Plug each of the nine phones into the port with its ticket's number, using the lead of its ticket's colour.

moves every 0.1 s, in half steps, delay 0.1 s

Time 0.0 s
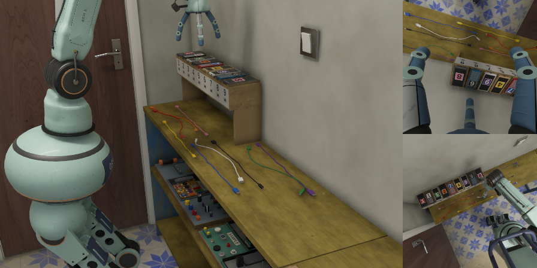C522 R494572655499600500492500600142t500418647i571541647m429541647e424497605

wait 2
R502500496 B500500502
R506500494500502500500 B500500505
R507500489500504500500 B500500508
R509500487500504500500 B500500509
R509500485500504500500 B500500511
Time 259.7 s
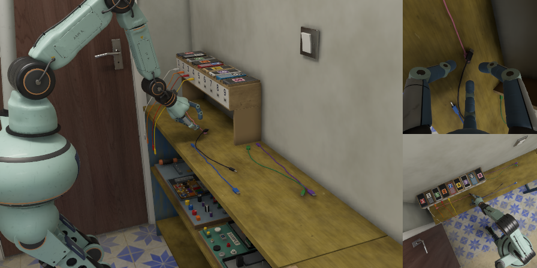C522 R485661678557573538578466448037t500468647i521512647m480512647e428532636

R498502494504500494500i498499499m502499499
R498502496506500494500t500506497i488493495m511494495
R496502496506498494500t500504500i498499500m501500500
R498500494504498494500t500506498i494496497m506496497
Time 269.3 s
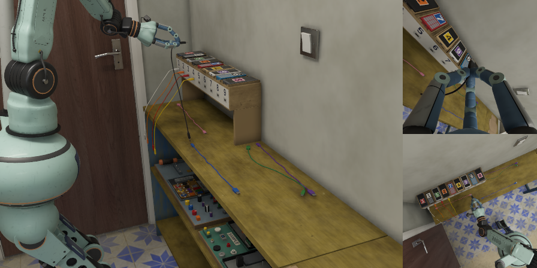C522 R471576683590538523539454421000t500493647i506503646m492506647e383495611

R484442501502514496500
R486454501502512496500
R488464499502510498500
R490474499500506498500
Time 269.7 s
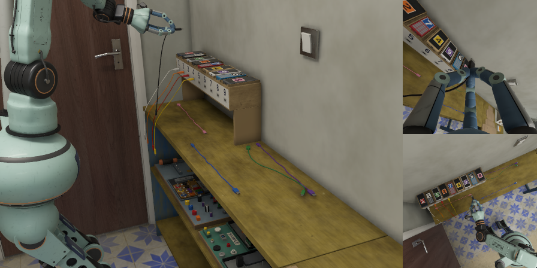C522 R468566682592535515531454417000t500493647i506503646m492506647e380493607

R492484497
R494492498
hold
R500500500500502500500
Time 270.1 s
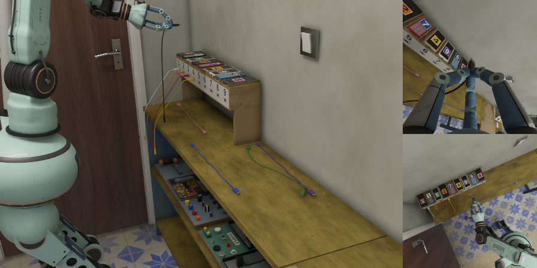C522 R466564682593535514530454417000t500493647i506503646m492506647e380493606

hold
hold
hold
B499501500
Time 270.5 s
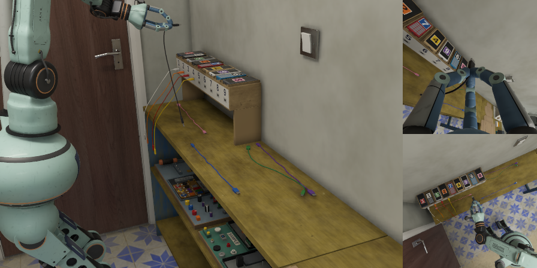C522 R466564682593535513529454416000t500493647i506503646m492506647e380493606

B493505500
B481513500
B469521499
B461526499
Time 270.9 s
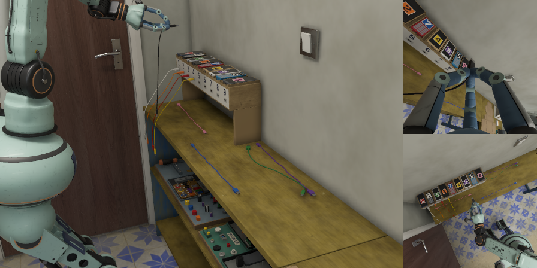C522 R459564683593535513529454416000t500493647i506503646m492506647e371493608

B459528500
B464525500
B473518500
B487509499
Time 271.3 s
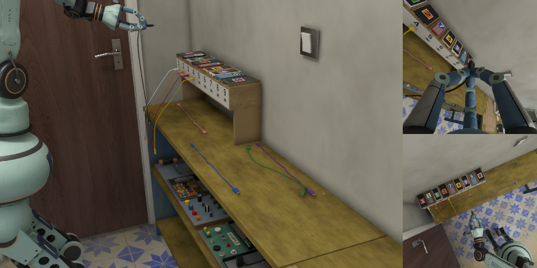C522 R438563686593535513529453416000t500493647i506503646m492506647e353493611

hold
hold
hold
hold
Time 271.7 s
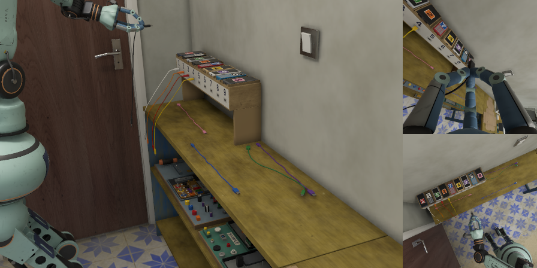C522 R439564686593535513529454416000t500493647i506503646m492506647e352493611

hold
hold
hold
hold
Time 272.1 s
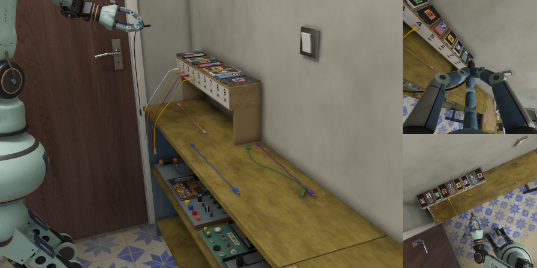C522 R439564686593535513529454416000t500493647i506503646m492506647e352493611

R506502502
R512506505
R519516509
R519526509
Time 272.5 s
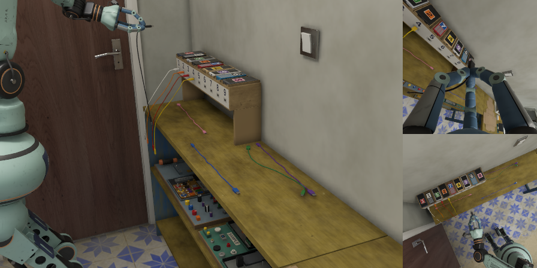C522 R441565687593535513529454416000t500493647i506503646m492506647e353494613

R519540509
R518552507500498500500
R518566507
R516578507
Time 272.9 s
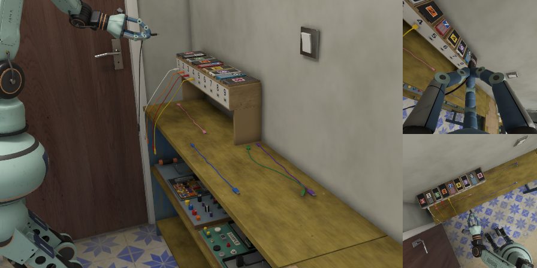C522 R445576689593535513530454416000t500493647i506503646m492506647e358496621

R510590505
R506598506
R508596505
R516590507
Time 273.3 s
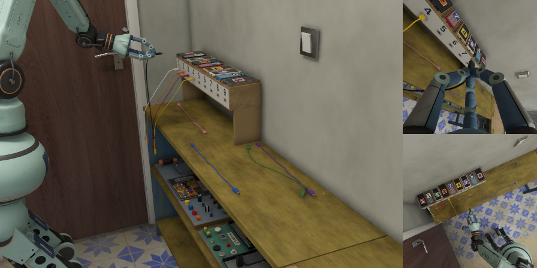C522 R447596690593535513529454416000t500493647i506503646m492506647e367504634

R525586508
R533580512
R541574515
R549566519
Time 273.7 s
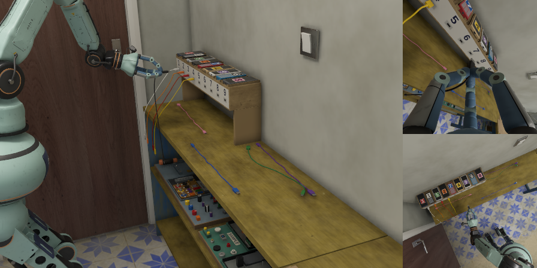C522 R454614692593535513529454416000t500493647i506503646m492506647e377515646

R555558520
R560552522
R558544522
R555538520
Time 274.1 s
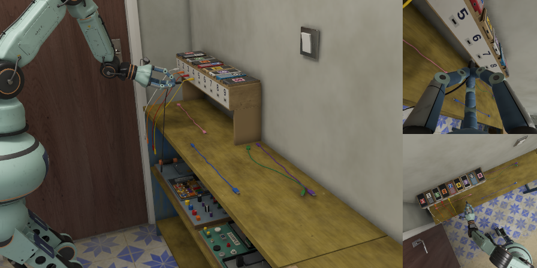C522 R467626697593535513529454416000t500493647i506503646m492506647e386527653

R551530519
R545524519
R539518515
R533512512
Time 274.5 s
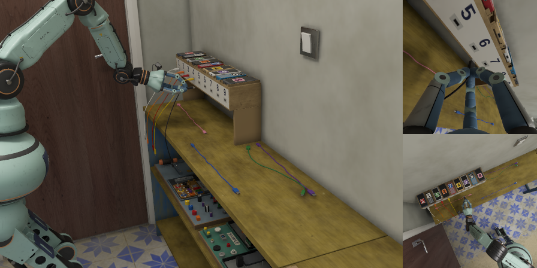C522 R477632700593535513529454416000t500493647i506503646m492506647e391535655

R525506508
R516504507
R512502505
R508500503
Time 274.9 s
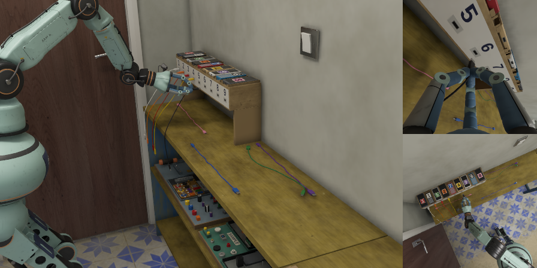C522 R481633702593535513530454416000t500493647i506503646m492506647e393538655

R504500502
R502500500
hold
hold
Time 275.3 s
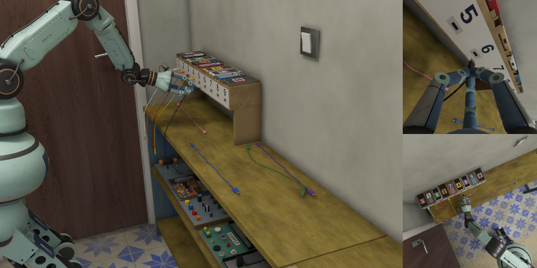C522 R482633702593535513530454416000t500493647i506503646m492506647e394538655

hold
hold
hold
hold
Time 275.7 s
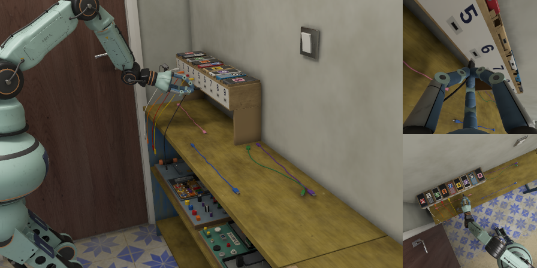C522 R482633702593535513530454416000t500493647i506503646m492506647e394538655

hold
hold
hold
hold
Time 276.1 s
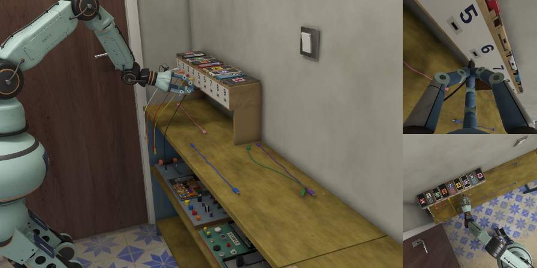C522 R482633702593535513530454416000t500493647i506503646m492506647e394538655

hold
hold
hold
hold
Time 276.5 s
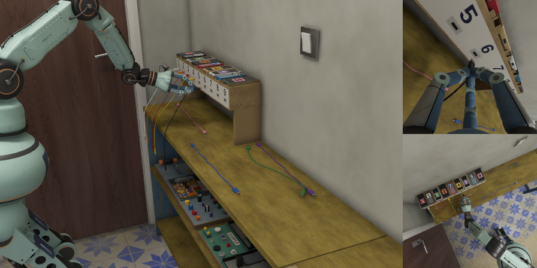C522 R482633702593535513530454416000t500493647i506503646m492506647e394538655

hold
R502498502
R504498504
R506496506500500498500
R508496505502500498500
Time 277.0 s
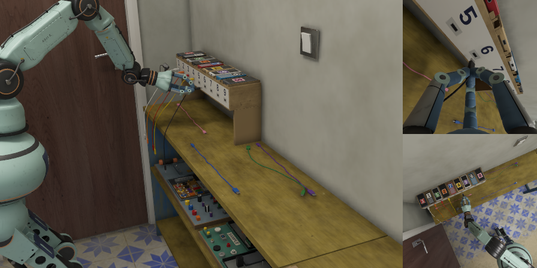C522 R483632703593535513529454416000t500493647i506503646m492506647e394538655

R508496505
R508496505
R508498503
R506500502
